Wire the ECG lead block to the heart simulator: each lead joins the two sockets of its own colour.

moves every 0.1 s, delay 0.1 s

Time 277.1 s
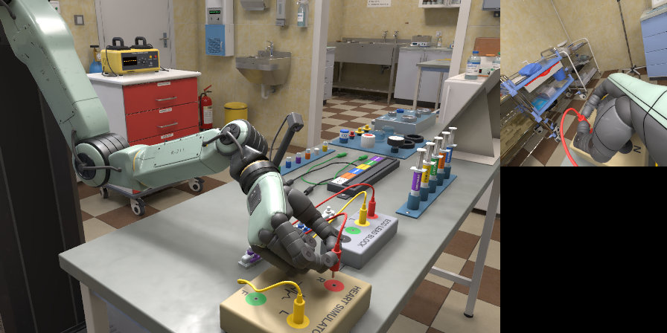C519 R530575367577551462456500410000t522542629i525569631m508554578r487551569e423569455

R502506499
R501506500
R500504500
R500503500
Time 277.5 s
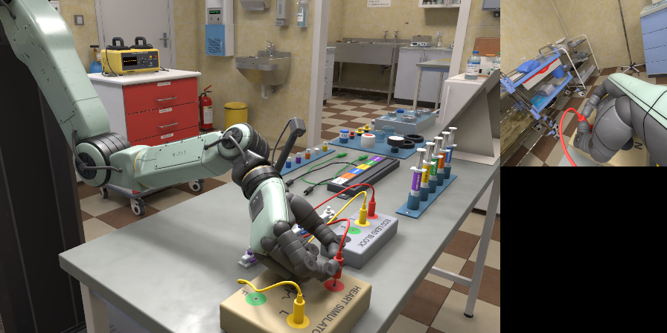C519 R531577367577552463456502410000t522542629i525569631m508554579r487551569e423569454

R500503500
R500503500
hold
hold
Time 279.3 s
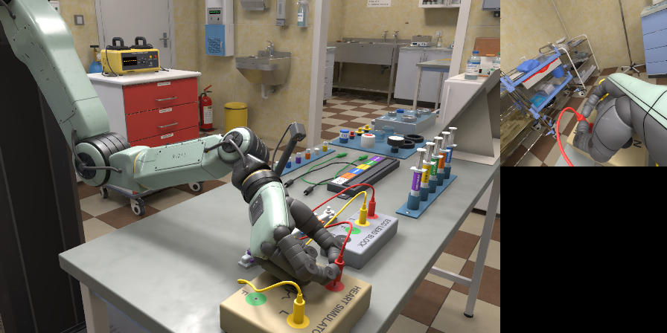C519 R531579367577553463456502410000t523542629i526568631m508554576r486552568e423569454

R499504500i501488493
Rt501513494
hold
R499505501501501500500
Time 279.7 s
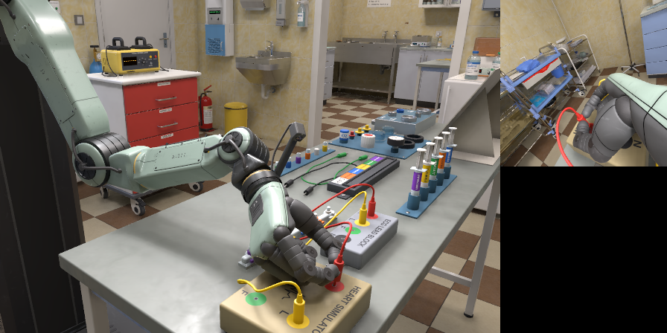C519 R530579367577553463456502410000t523542629i524568631m508554576r486552568e423569454

R499506501501501501500
R499507501502500502500
R499508501502500502500
hold
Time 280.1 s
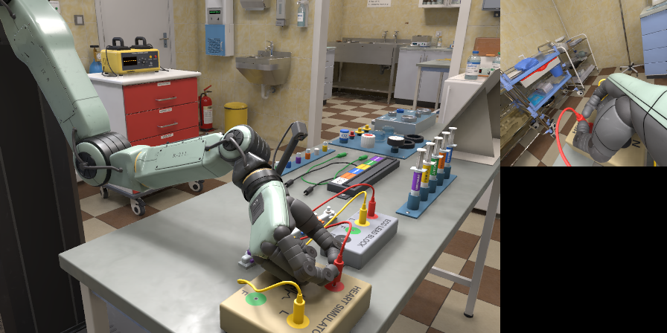C519 R530579367575555464456502410000t523542629i524568630m508554576r486552568e424568454

R499508500501501501500
hold
hold
R499506500501500500500t500510495i502491496
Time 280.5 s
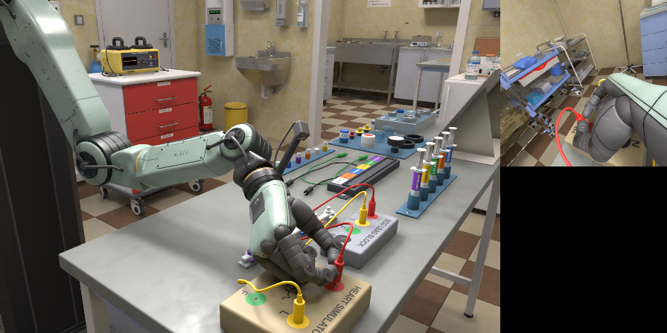C519 R530579367574556464455502411000t523542629i524568630m508554576r486552568e424568454

R500504500t500503499i501497499
R500502500t500499500i500501500
R500500500
Rt500498500
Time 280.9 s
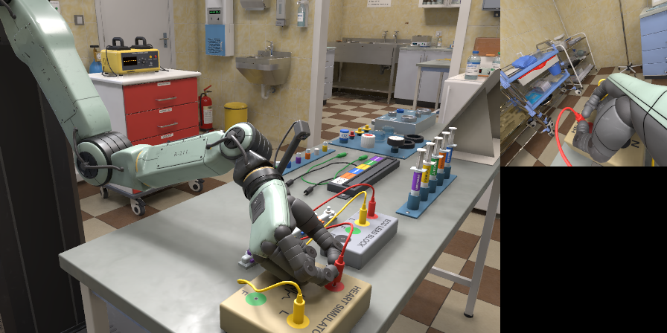C519 R530579367574557464455502411001t523541629i525569630m508554576r486552568e424568454

R500500500500500500500t500498500i499502500
R501499500501499506500t500497500i499503500
R502499499503498511500t500496500i499505500m500499504r500498503
R503499499504497513500t500498500m500498508r500498507
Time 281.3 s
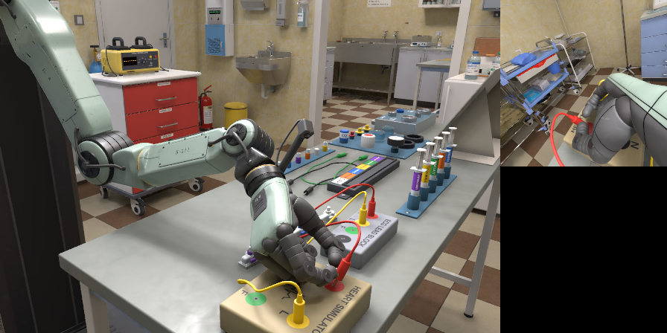C519 R530580367569564467457500410006t523538629i524572630m508553577r487551569e427566453

R503498498504497514500i500503500m500498509
R503497499504498515500t499500500m500500508r500499507
R502498499504498515500r500499505
R502498499504497514500m500501503r500499504
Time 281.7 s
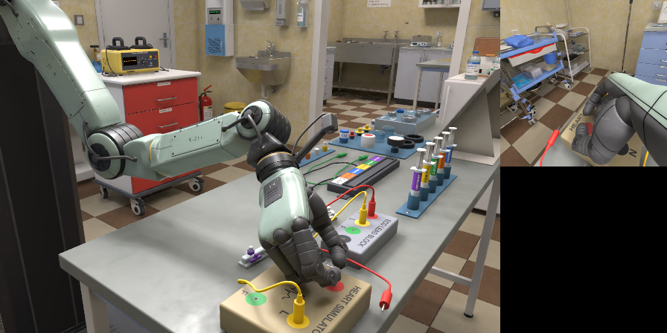C519 R531580367555579473461496408007t522537629i524575630m508552588r487549578e434561449

R501499499503497513500
R500499500502498508500
R500500501501500503500m500500501
R500500500
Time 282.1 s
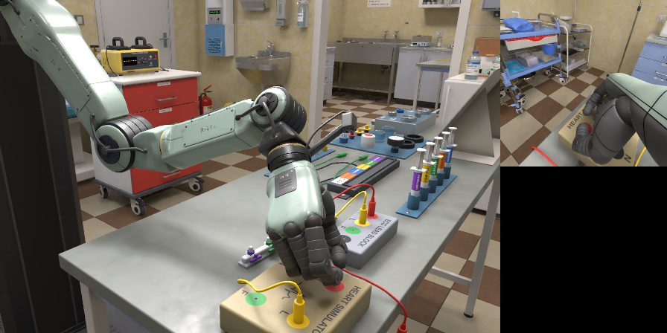C519 R531580367545587477464495407008t522537629i524575630m508552589r487548579e439557447

hold
hold
hold
hold
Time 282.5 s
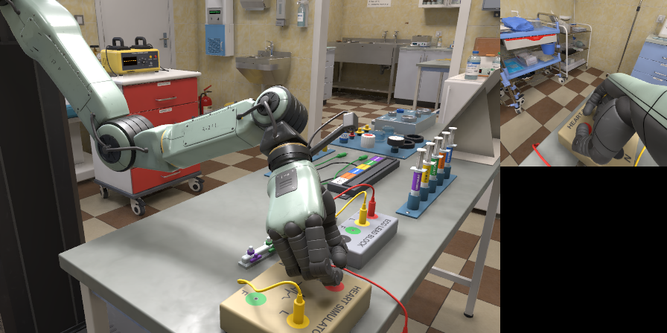C519 R531580367545587477463494407008t522537629i524575630m508552589r487548579e439557447

hold
hold
hold
hold
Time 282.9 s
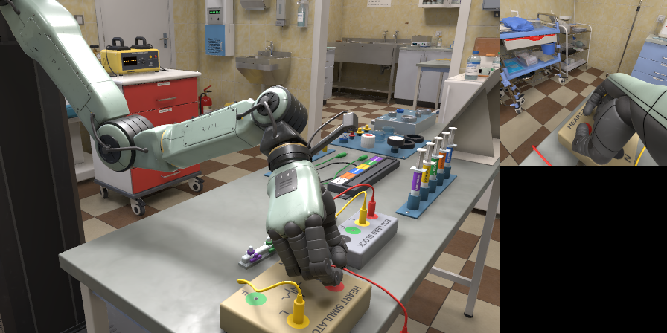C519 R531580367545586477463494407008t522537629i524575630m508552589r487548579e439557447

hold
hold
R500493500t500501499i500499499
R500486500500498501500t501505498i501495498m500500498r500500498
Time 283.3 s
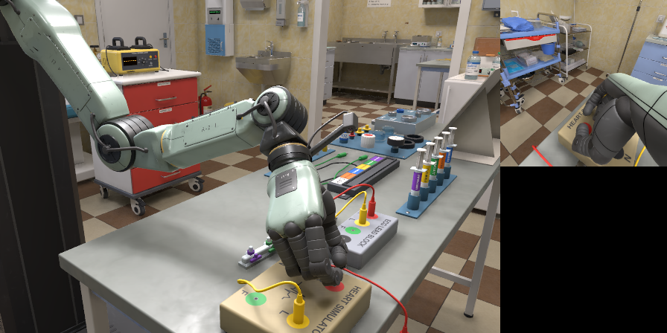C519 R531579367545586477463494407007t522537629i524575630m508552589r487548579e439557447

R501483501499492504500t500501500i500499500m499500500r500500501
R502483501498485508500t500505498i500496499m500500498r500500499
R503484501497479511500t499499501i499502501m500500501r500500501
R504486501496475513500t500498501
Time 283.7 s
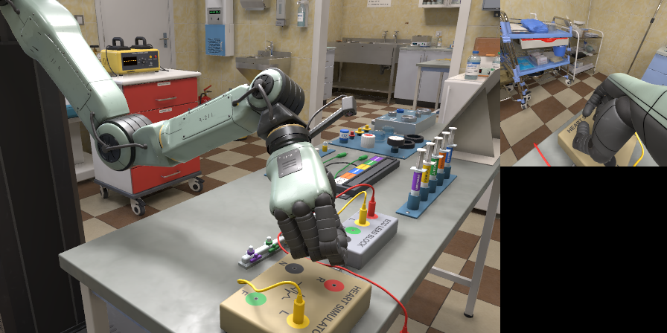C519 R531572367539591484485489402002t522541627i524572629m508552588r487548579e439556445

R504490502496473513500
R504492502496473513500
R505493501495472512500
R505494502494471511500
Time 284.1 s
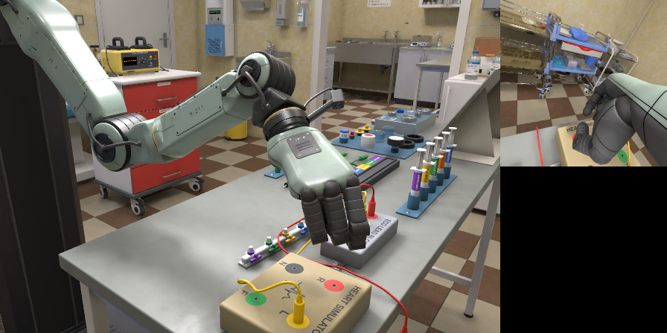C519 R533568369525596490528483406006t522539629i524574630m508552589r487548580e439555441

R505496502494471510500
R506497502494471509500
R506498502494471509500
R506498503494471508500
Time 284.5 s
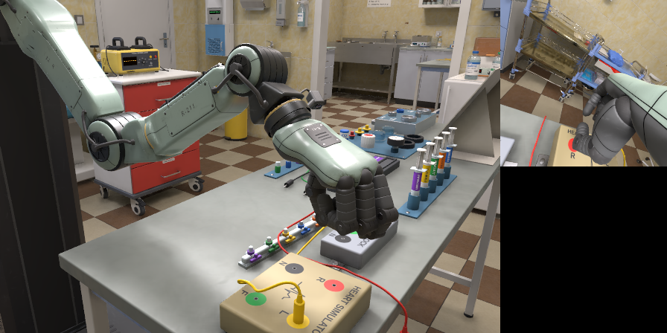C519 R535567370514598490569483429006t522539629i524574630m508552589r487548580e438553437

R506498503493471507500
R506499503493471507500
R507499503492471506500
R508500502492471505500
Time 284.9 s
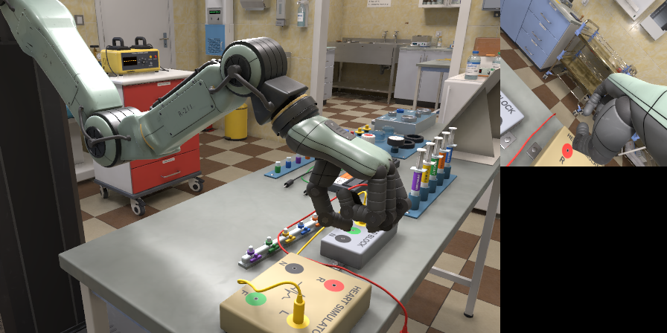C519 R538566371510598483594485468006t522539629i524574630m508552589r487548580e440549432

R508500503492471504500
R508500503491471504500
R508501503491471503500
R508502504491471503500
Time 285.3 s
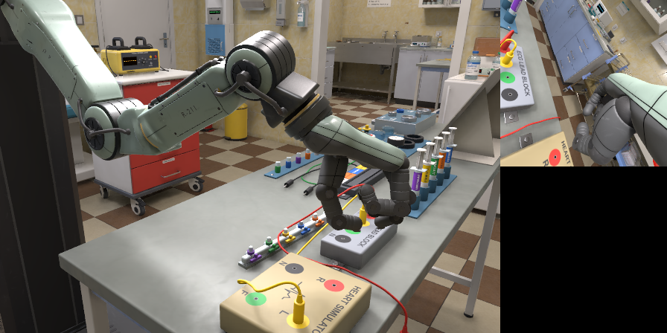C519 R542566372513596475599490514006t522539629i524574630m508552589r487548580e442544427

R509502504490471502500
R510502503490471501500
R510503503490472500500
R510503503489473499500
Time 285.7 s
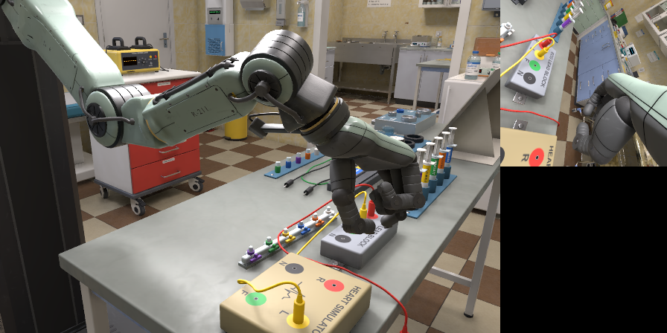C519 R546567373524592468583498556006t522539629i524574630m508552589r487548580e446536423

R510505502489475499500
R510506501491478499500
R510506501492482498500
R509507500494486498500
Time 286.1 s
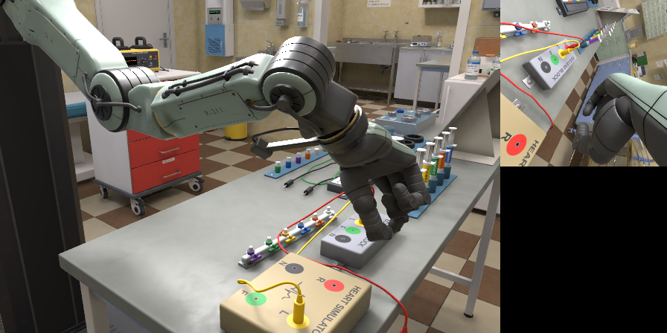C519 R552569374537586465560507580006t522539629i524574630m508552589r487548580e450529420

R507508498497492499500
R506506497
R503504498499500500500
hold
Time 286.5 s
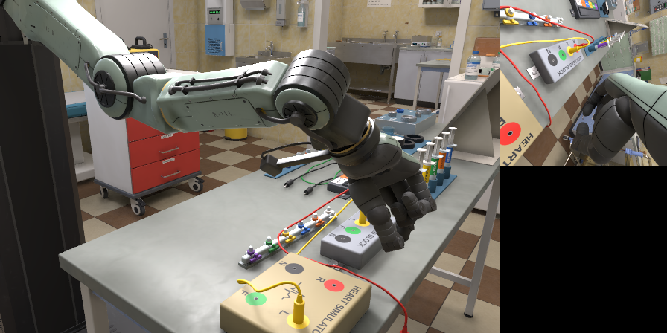C519 R554572373541584465554509584006t522539629i524574630m508552589r487548580e452524419

R500500500500500500500
R500500500
hold
R499501500
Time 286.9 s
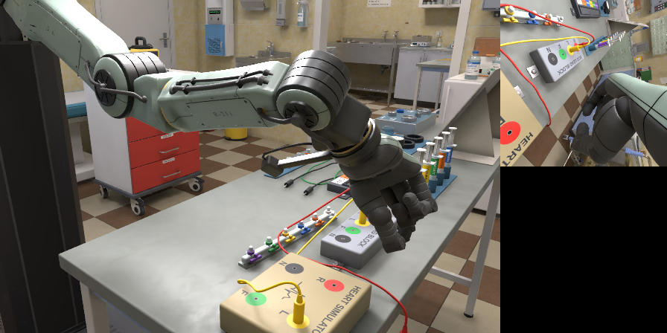C519 R554572373541584465554509584006t522539629i524574630m508552589r487548580e452524419

R499505500e500505500
R500513500e500513500
R500520500e500520500
R500523500e500521500
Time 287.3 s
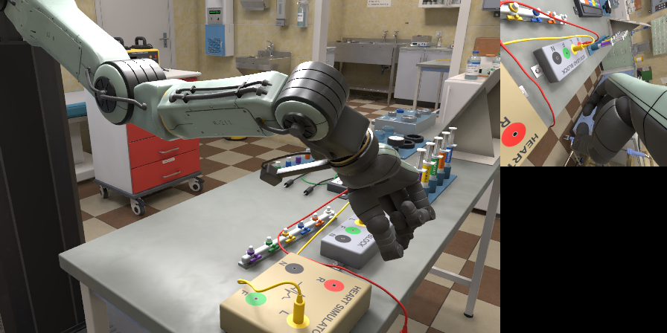C519 R554577373540585465554509584006t522539629i524574630m508552589r487548580e452530419

R500522500e500520500
R500516500e500519500
R500508500e501512500
R500501500
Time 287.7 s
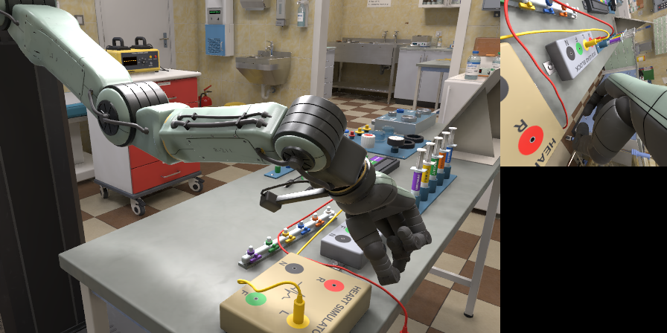C519 R554585373540585465554509584006t522539629i524574630m508552589r487548580e452537419

hold
hold
hold
R500506500
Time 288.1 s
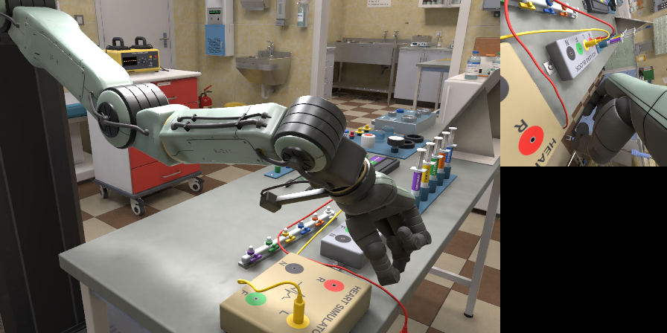C519 R554584373541584465554509584006t522539629i524574630m508552589r487548580e452537419

R500511501
R500514501
R500514500
R500511500
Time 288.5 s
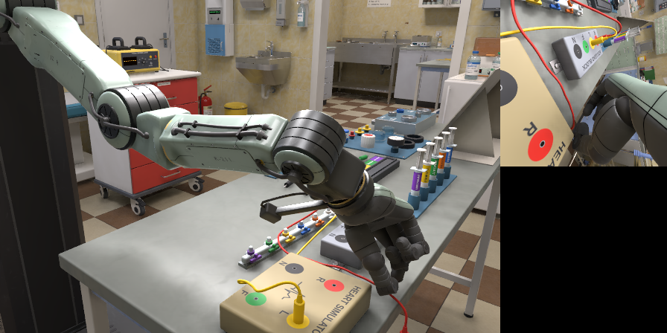C519 R554590373540585465554509584006t522539629i524574630m508552589r487548580e451538419

R500509500
R500507500
R500505500
R500503501
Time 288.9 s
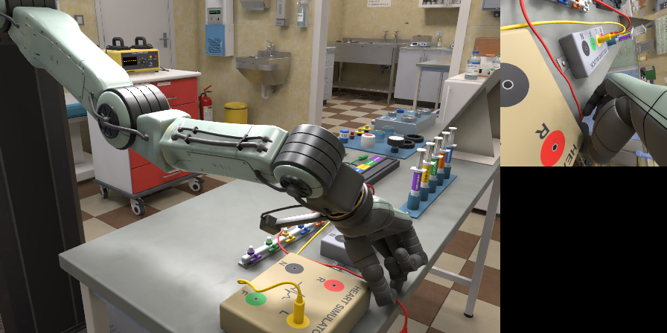C519 R554593373540585465554509584006t522538629i524574630m508552589r487548580e452537419

R500502501
hold
hold
Rt501505500i501497501
Rt501506500i501496501
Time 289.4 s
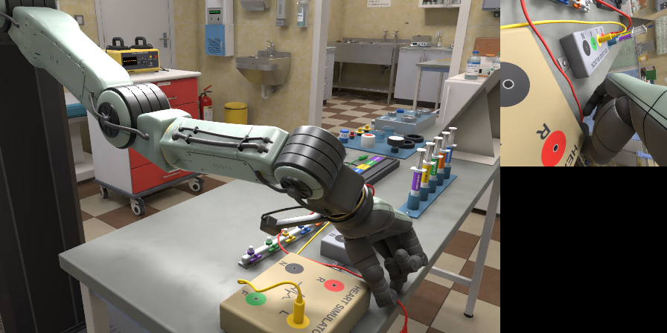C519 R554593373540585465554509584005t522539629i524574630m508552589r487548580e452537419

Ri501495500
Rt500503500i500495500
Rt500503500i500495500
Ri500495500
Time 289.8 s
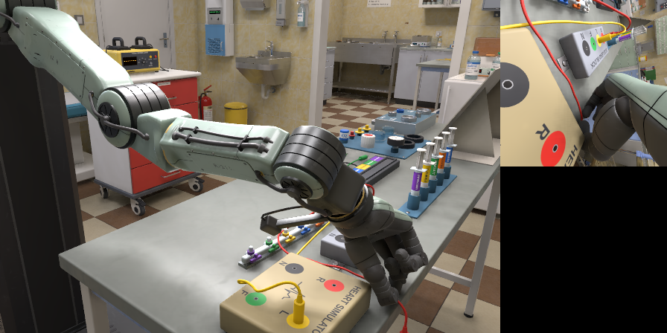C519 R554593373541585465554509584000t521544629i525568631m508552589r487548580e452537419

Rt501504500i501495500
Rt501505500i501495500
Rt501505499i501495499
Rt501505499i501495498
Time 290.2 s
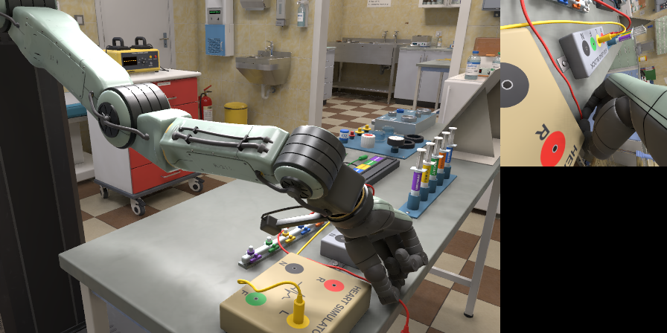C519 R554593373541585465554509584000t521547630i525563631m508552589r487548580e452537419

Rt501506499
Rt501504498i500496498
R499503500t502507496i501493496m500500497r500500497
Rt502510494i502490494m500500496r500500496
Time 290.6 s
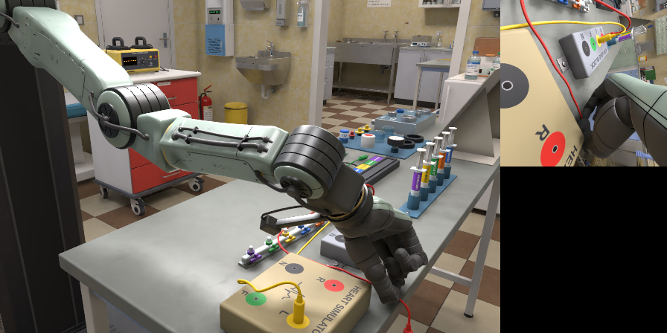C519 R554593373541585465554509584000t521548630i525563631m508552589r487548579e452537419

Rm500500496
Rm500500496r500500497
Rm500500496r500500497
Rm500500496r500500497
